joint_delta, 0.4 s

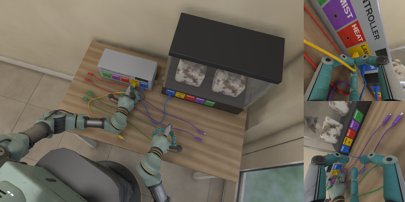R joints 16 30 -44 128 12 -86 -104, 515 -148 128, 88 8 -46, -46 -4 -89, 29, tips 0 -23 133, 19 11 133, -19 11 133. L joints 32 17 -69 81 -18 -87 -55, 624 143 40, 93 28 -22, 19 13 97, 1, tips 0 8 132, 6 -5 132, -8 -6 133. Torso joints 435. Base. Camera 245 -186 1101, 33 17 -93, 54 -84 4

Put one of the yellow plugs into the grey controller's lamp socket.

R500500500501500500500494t500502499i497498498m503498498 L499500500502501499500499t500492493i489507489m512508488 B500500500
